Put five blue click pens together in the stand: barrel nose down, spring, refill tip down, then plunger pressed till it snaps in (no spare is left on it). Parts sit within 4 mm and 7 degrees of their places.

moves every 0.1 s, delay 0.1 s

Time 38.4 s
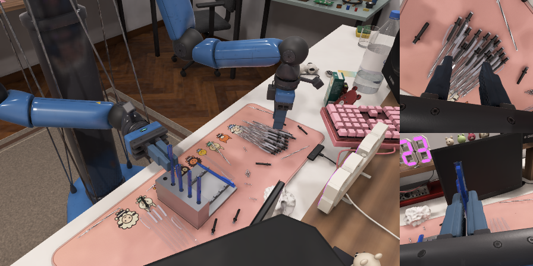C540 R486620362563499423423500437009e374596396 L561639426500600500481500402040e492594466

R500522500
R500516500
R500511500500500501510
R500506501500500501506
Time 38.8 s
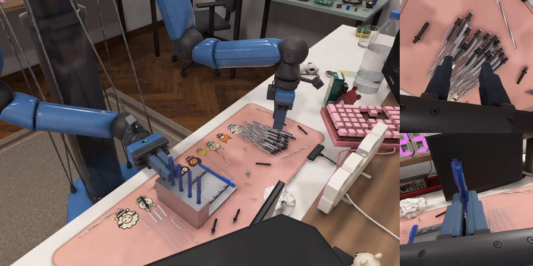C540 R486628362563500423423500437009e377597396 L561639426500600500481500402040e492594466

R500503501500500500500
hold
R500501500
hold
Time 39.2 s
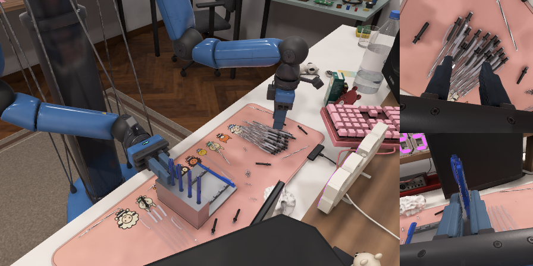C540 R486629362563500423423500437015e377597396 L561639426500600500481500402040e492594466

R499501500
R497500503
R495499506
R494499510503500503500
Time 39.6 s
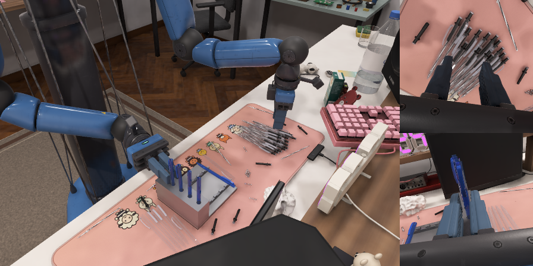C540 R485628363563500423423500437015e377597396 L561639426500600500481500402040e492594466

R494500514508499508500
R499501514512499512500
R505504514516499516500
R513506513520498519500
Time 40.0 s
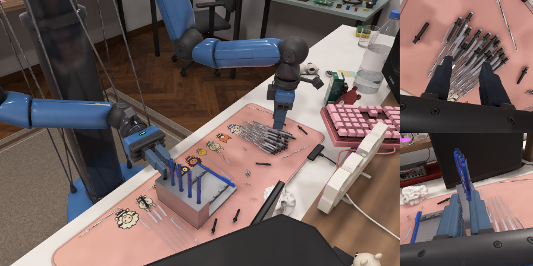C540 R484628369563519424423498436015e373596393 L561639426500600500481500402040e492594466

R520507513523497522497
R525509512525497525500
R529510512527497526500
R531511512528496527500
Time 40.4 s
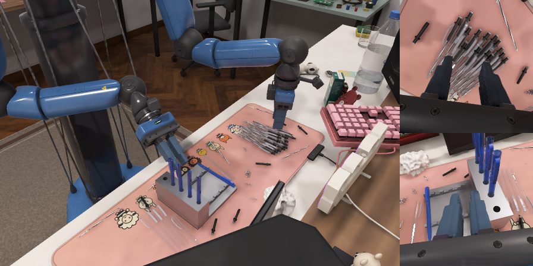C540 R491631373553557438426496433015e381597397 L561638426500600500481500402040e492594466

R531510511528496527500
R530510510527496526500
R528509509525496524500
R522508508521497521500
